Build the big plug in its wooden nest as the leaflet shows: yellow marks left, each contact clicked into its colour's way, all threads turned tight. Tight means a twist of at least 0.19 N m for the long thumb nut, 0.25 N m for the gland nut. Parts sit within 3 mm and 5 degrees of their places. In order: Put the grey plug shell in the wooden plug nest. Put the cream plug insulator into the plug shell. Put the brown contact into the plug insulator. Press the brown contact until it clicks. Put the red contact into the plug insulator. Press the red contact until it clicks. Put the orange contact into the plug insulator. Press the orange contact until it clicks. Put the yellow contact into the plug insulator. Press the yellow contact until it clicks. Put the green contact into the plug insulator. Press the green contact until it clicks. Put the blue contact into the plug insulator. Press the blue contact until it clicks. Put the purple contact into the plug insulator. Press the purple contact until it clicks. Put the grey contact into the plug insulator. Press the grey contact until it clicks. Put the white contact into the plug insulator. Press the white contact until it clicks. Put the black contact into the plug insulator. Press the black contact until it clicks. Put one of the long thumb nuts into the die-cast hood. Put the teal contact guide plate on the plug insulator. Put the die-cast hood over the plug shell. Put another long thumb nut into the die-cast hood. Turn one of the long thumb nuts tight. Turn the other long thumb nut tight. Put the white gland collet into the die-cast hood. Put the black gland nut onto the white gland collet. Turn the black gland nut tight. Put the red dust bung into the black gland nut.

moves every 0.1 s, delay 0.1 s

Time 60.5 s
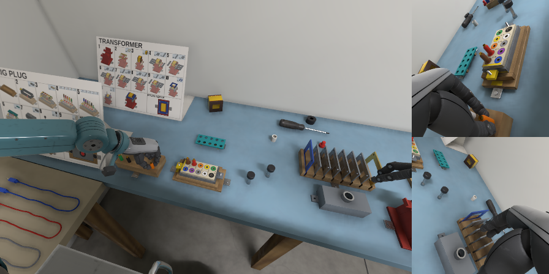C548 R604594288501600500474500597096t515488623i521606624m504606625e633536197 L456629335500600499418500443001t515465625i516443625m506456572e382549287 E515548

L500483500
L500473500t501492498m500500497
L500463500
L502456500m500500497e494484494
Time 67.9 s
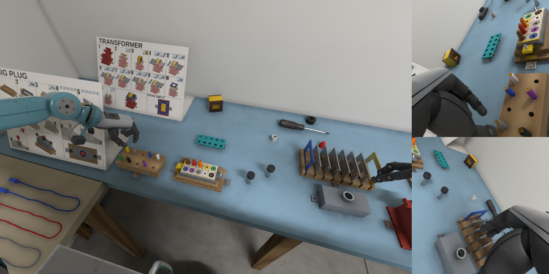C548 R604594288501600500474500597096t515488623i521606624m504606625e633536197 L432620352501600500418501443008t515470624i515436625m506457574e379544283 E515548

L490523504
L498523501
L500517500
L500508499
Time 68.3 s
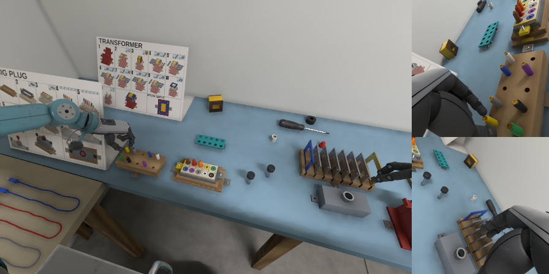C548 R604594288501600500474500597096t515488623i521606624m504606625e633536197 L430629352500600500418500443008t515470624i515436625m506457574e380547284 E515548

hold
L500500500
hold
Lt500498500i500503500
Lt501495500i501505500
Li501505500
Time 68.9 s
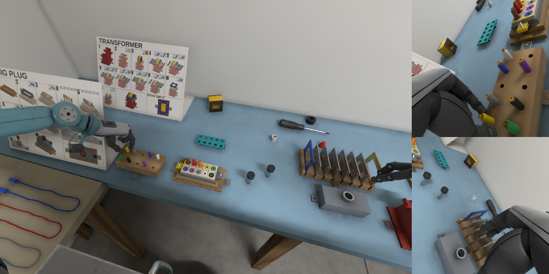C548 R604594288501600500474500597096t515488623i521606624m504606625e633536197 L430629352500600500418500443007t515469624i515438626m506457574e380548285 E515548

Lt500496500i500505500
Lt500496500i500505500
Lt500496500i500501500
Lt500498499i500504499
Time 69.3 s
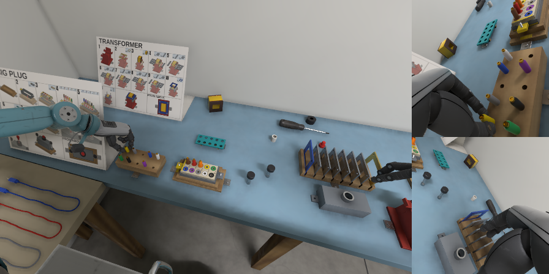C548 R604594288501600500474500597096t515488623i521606624m504606625e633536197 L430629353500600500418500443001t515465625i516442626m506457574e380548285 E515548

Lt500496498i501506497m500500497
L500500500
L500495500t500494498i501507498m500500497
L500488500i501506499m500500497
